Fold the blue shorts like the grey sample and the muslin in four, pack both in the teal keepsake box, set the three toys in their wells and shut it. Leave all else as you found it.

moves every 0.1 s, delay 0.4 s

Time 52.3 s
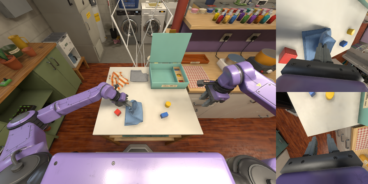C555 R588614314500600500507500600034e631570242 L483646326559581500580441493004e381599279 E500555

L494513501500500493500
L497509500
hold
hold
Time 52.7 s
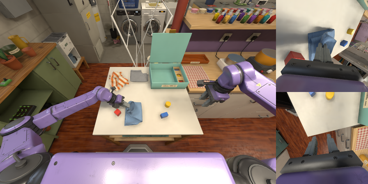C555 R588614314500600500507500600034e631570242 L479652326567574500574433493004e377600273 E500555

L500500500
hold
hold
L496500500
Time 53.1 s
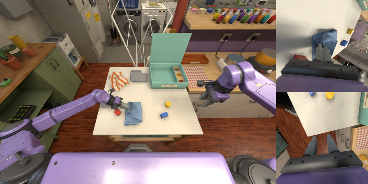C555 R588614314500600500507500600034e631570242 L478655326570571500571430493004e377601271 E500555

L492500500
L490500501
L491500501500500500510
L492500501500500500505
L494500500500500500503
L495499500
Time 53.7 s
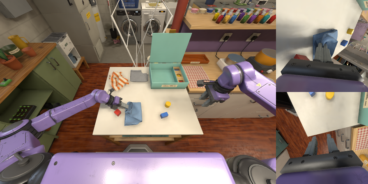C555 R588614314500600500507500600034e631570242 L476655326570571500571430493004e376601270 E500555

L496499500500500500508
L497499500
L498499500
hold
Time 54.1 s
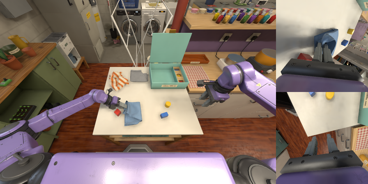C555 R588614314500600500507500600034e631570242 L474655327570571500571430493016e375600269 E500555

hold
hold
L498500500
L492499501
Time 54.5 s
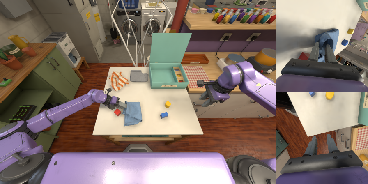C555 R588614314500600500507500600034e631570242 L473655327570571500571430493024e375599269 E500555

L485497503
L480494504
L478492505
L478490505
L479489505500500500503
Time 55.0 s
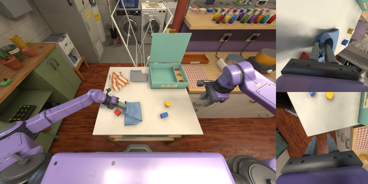C555 R588614314500600500507500600034e631570242 L471654327570571500571430493024e374599269 E500555

L479486506502498503500
L478484508504497506500
L479480509505496509500
L479477510506495510500
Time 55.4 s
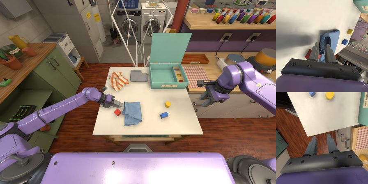C555 R588614314500600500507500600034e631570242 L463651329570571500571430493027e371595266 E500555

L480475511506495510500
L481475512506495510503
L483477512506495511500e496491496
L483478513507494512500
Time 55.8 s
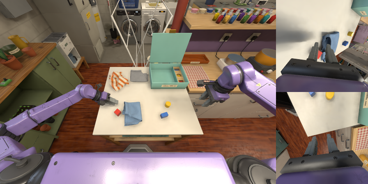C555 R588614314500600500507500600034e631570242 L456646331565576506576435492027e369591264 E500555

R500500500 L484479513508494513500
L485479514509494514503
L486480514509494514500
L486480515508494514500
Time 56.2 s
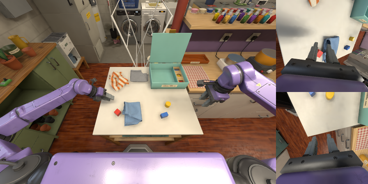C555 R588614314500600500507500600034e631570242 L450637335554582516584446493030e367585262 E500555

L487480516508494514500
L488480517508494514504
L490481517508494514500
L491482516508494513500
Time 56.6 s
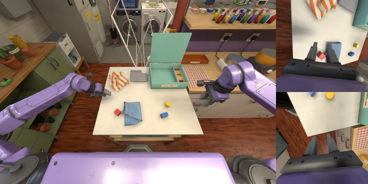C555 R588614314500600500507500600034e631570243 L444629341537588529593463495033e367582263 E500555

L494487511506496509500
hold
hold
hold
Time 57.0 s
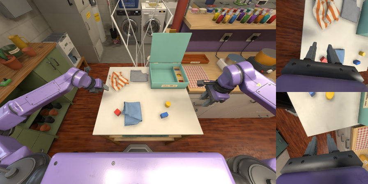C555 R588614314500600500507500600034e631570242 L440623346520590540598479499037e369581267 E500555

L500504512502500502500
L501507524505500503500
L502509533506500504500
L502510536507500504500e512513518
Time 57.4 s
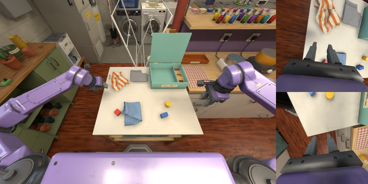C555 R588614314500600500507500600034e631570242 L439621348516589543599483500037e369581268 E500555

L501509536507499504500
L500509535508499504500
L500509535508499504500
L501509535508499504500
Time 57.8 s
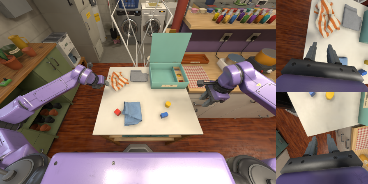C555 R588614314500600500507500600034e631570242 L440624357512587548599487499037e372583274 E500555

L501509536507499504500
L501509536507500504500
L501509536508500504500
L501509535508499504500
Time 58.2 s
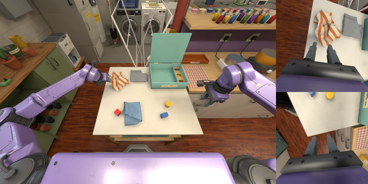C555 R588615314500600500507500600034e631570242 L440627368508584554600491499037e376586278 E500555

L502509535508499504500
L501508533507499504500
L501505524505500503500e513508510
hold
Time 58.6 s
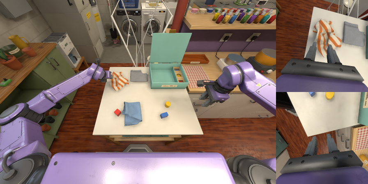C555 R588615314500600500507500600034e631570242 L440630382503579562600496499037e382590285 E500555

hold
L500499500501500500500
hold
L500500500
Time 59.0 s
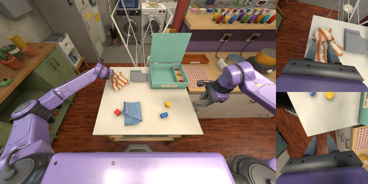C555 R588615314500600500507500600034e630570242 L441633390500575566600500500037e387592289 E500555

L499500500
L498500499 B500500498
R501500498 L496500498500499500500 B501500496
R502500497 L496500497 B501500493
R504500496500501500500 L495500497 B501500491
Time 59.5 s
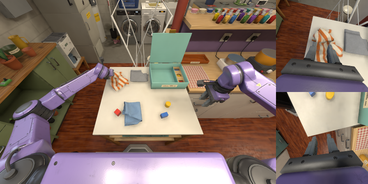C555 R588615314500600500507500600034e631570242 L441632391500574567600500500037e387592289 E500555

R504500496 L493500496500499500500 B502500489
R504500496500501500500 L490500494500498500500 B503500488
R503500497500501500500 L486500492500497500500 B503500486
R503500497 L484500491500497500500 B502500484
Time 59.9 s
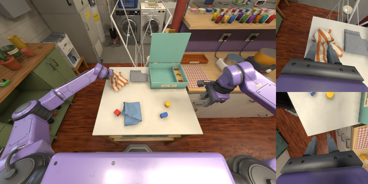C555 R589615314500600500507500600034e631570241 L440633390500574567600500500037e386592289 E500555

R504500496500502500500 L481500490500497500500 B503500482
R504500495 L480499488500497500500 B503500481
R503500497 L477500487500496500500 B503500480
R502500498 L475500485500495500500 B504500479
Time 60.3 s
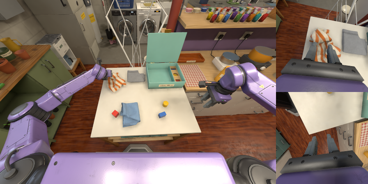C555 R590615312500600500508500600034e631569238 L436633388498574567600500503037e384591287 E500555

R502500498 L472500483500495500500 B504500478
R502500498500501500500 L471500482500495500500 B504500477
R502500497 L471501481500495500500 B504500476
L470500479500495500500 B505500476
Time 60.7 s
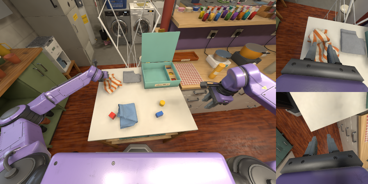C555 R591615311500600500510500599034e631569237 L429632384495574567600500507037e379590282 E500555

R501500498 L469500479499494500500 B504500475
L468500478499494500500 B504500475
R501500499 L468500477500494500500 B504500475
L468500475500494500500 B505500476
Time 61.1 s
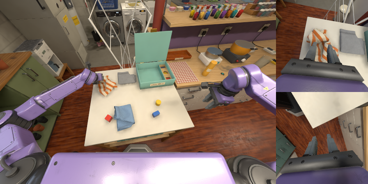C555 R592615311500600500511500599034e631569237 L420632378492574567599500512037e374588275 E500555

R500500500 L468500475500494500500 B505500476
L469501475499493500500 B504500476
R499500501 L470501476499494500500 B504500477
R499499501 L471500475500494500500 B504500479
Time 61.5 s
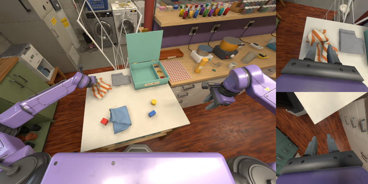C555 R592615310500600500511500599034e631569235 L408632370487574566598500520037e368583265 E500555

R499499502 L472499475500494500500 B504500480
R498500502 L473500476500494500500 B503500480
R498500502500499500500 L476500477500495500500 B503500482
R498500502 L477500478500495500500 B503500484
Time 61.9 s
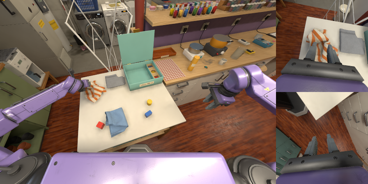C555 R592615310500600500511500599034e631569236 L399633362482574565596500526037e365579256 E500555

R497500503 L479500478500495500500 B503500485
R497500503500499500500 L480500480500496500500 B502500487
R497500503 L483500482499496500500 B502500489
R497500503500499500500 L484500484499497500500 B502500491
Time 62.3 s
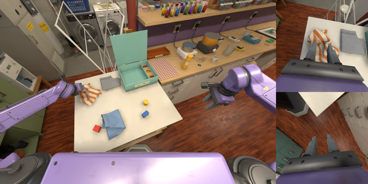C555 R592615311500600500510500599034e631569237 L389632353478574563594500533037e362573246 E500555

R497500503 L487500486500497500500e502488489 B502500492
R496500504500499500500 L489500489500497500500 B501500495
R496500504 L491500491 B500500497
R496499504500498500500
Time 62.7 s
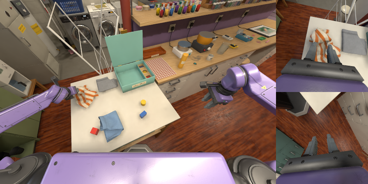C555 R591615312500600500509500600034e631569239 L382632346474574562592500538037e362569239 E500555

R496499503 L499500499
R497500503 B501500503
R496500504500499500500 B501500504
R497501504 L501500502 B501500505
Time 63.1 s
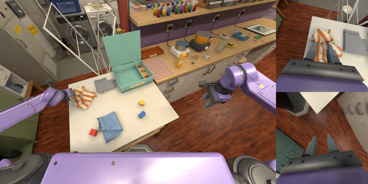C555 R589615313500600500508500600034e631570241 L378632342473574561591500541037e362565235 E500555

R497500503500499500500 L502500502 B500500506
R498500501 L504500502500501500500 B500500508
R497499501500499500500 L505500503 B501500509
R497500502 L507500505500502500500 B501500510
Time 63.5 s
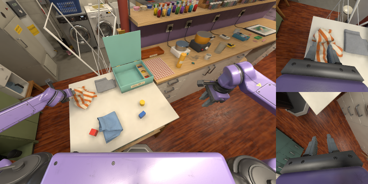C555 R588615314500600500507500600034e631570243 L378632343473574561591500541037e362566235 E500555

R498500503 L508500508500502500500 B501500510
R499500503 L510500509500503500500 B501500512
R499500502500499500500 L511499508 B501500513
R498500502 L512500509500503500500 B501500514
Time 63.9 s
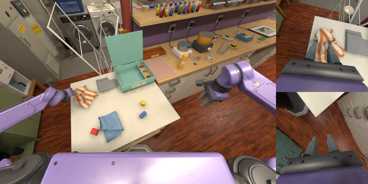C555 R587614315500600500506500600034e630570244 L379632344473574561592500540037e362567237 E500555

L514500510500503500500 B501500515
R498500502 L515500511500504500500 B502500516
R498500502 L517500512500504500500 B502500517
R497500502500499500500 L517500513500504500500 B502500518
